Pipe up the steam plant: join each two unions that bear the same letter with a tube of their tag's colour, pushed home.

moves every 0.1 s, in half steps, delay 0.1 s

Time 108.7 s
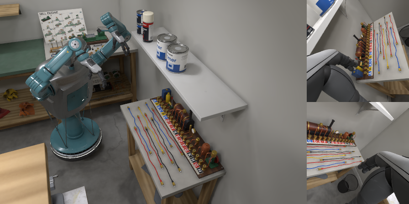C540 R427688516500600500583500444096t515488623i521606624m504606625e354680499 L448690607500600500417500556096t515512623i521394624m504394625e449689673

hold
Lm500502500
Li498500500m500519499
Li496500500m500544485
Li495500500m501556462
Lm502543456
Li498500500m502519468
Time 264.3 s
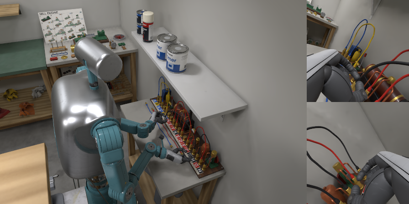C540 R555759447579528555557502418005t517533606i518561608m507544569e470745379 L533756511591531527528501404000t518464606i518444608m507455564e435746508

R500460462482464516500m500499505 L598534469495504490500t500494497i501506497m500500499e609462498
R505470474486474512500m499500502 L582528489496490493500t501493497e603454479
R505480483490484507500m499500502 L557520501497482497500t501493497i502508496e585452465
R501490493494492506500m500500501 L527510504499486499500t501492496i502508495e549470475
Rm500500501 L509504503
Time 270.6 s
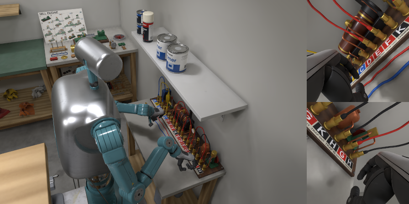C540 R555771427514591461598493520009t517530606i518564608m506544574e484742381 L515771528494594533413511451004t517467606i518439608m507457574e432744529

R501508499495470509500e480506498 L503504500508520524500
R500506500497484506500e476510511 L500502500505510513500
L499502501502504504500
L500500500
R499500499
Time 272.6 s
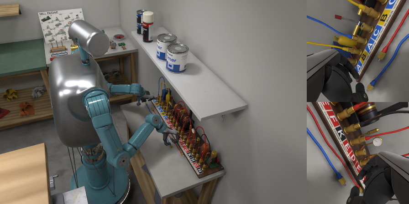C540 R535772477516590460593500537009t517530606i518564608m506544574e461743431 L495772578485591539407500463004t517467606i518439608m507457574e414743579

hold
hold
hold
hold
hold
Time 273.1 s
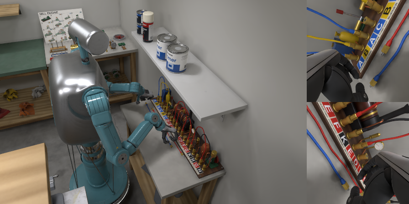C540 R535772478516591461593500537009t517530606i518564608m506544574e461743432 L494772578484591539407500463004t517467606i518439608m507457574e414743579

L500500500
hold
hold
R502522504 L504522490500506500500t500504500i499496500
R502542507 L507544481500512500500
R502544507 L505548483
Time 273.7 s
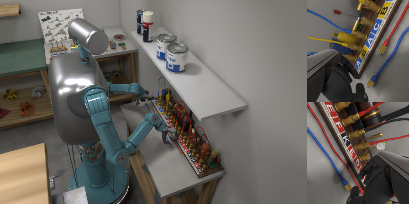C540 R535777479515591461593500537009t517530606i518564608m506544574e460744432 L495776576486591540406500467008t517469606i518437608m507457574e413743579

R500534503 L503538491500504500500
R500524500 L500528497
R500516500 L500520500
R500508500 L500510500
Ri500501500
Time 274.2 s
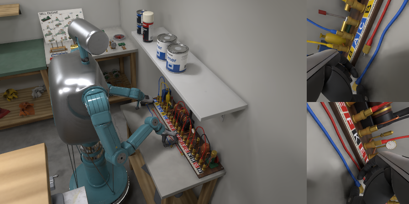C540 R535782479516591461593500537009t517530606i518564607m506544574e459744433 L496782576487591540405501468010t517471606i518436607m507457574e412744578

Lt501500500
hold
Rt501502500i500498501 Lt501497500i500502501
R500504500t501505500i501496501 L500504497t501495500i501504501
R500502500 L501502496
Ri500495500 Li500505500
Ri500495500 Lt500498500i500505500
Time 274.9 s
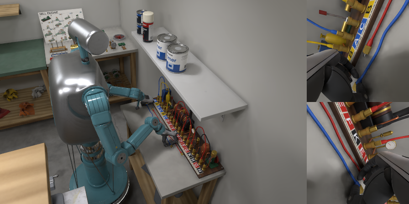C540 R536782479516591461593499537004t518534606i518562608m506544574e459744432 L496782575487591540405501468004t518467606i518439608m507457574e412744578

Rt500501500i501495500
Rt500501500i501495500 Lt500498500i501504500
Rt500502500i501495500 Lt500498500i501505500
Rt500503500i501495500 Lt500502500i500500501
Rt500499499i500498499 Lt500500499i500502499m500500499
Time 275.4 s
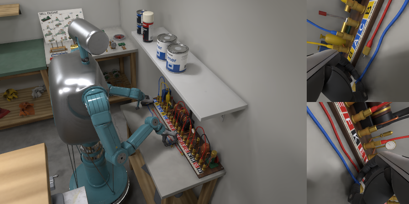C540 R536782479516591461593499537000t518536606i519558608m506543574e459744433 L496782575487591540405501468000t518465606i519443608m507457574e413744578

R496504499t500503498i500495497m500500498 L496502499t501496497i501504497m500500497
R496498499t501506497i501493496m500500497 L497496500t501493497i501505497
R499488499t501507497i502492496m500500497 L499486499t501494497m500500497
R499478499500500497500t500505497i501494497m500500497 L500476500500500497500t500496499i500504499m500500497
R500470500503500494500t500503498i500496498m500500497 L500472500503500494500t500498500i500502500m500500497
